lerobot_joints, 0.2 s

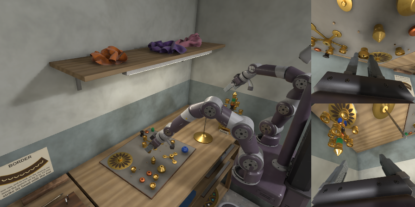R joints 15 -19 -7 121 1 47 -1, 372 -270 379, 59 -15 -79, 25 97 0, 94. L joints 16 25 27 88 -2 3 2, 588 338 90, 58 17 -79, -27 96 0, 30. Torso joints 594. Base. Camera -61 1011 843, 60 -67 -43, -74 -67 2
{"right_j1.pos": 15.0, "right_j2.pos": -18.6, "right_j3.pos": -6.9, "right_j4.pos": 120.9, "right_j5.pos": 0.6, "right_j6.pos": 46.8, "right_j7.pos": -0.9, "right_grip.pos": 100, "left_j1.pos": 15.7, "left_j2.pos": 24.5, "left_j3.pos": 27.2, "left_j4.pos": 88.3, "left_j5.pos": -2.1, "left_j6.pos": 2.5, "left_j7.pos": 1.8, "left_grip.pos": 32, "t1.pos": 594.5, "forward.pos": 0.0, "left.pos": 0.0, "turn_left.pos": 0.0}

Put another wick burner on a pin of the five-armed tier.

{"right_j1.pos": 15.1, "right_j2.pos": -18.6, "right_j3.pos": -6.9, "right_j4.pos": 120.9, "right_j5.pos": 0.8, "right_j6.pos": 46.7, "right_j7.pos": -1.0, "right_grip.pos": 100, "left_j1.pos": 9.8, "left_j2.pos": 24.2, "left_j3.pos": 29.5, "left_j4.pos": 86.7, "left_j5.pos": -6.3, "left_j6.pos": 2.2, "left_j7.pos": 6.3, "left_grip.pos": 0, "t1.pos": 594.5, "forward.pos": 0.0, "left.pos": 0.0, "turn_left.pos": 0.0}
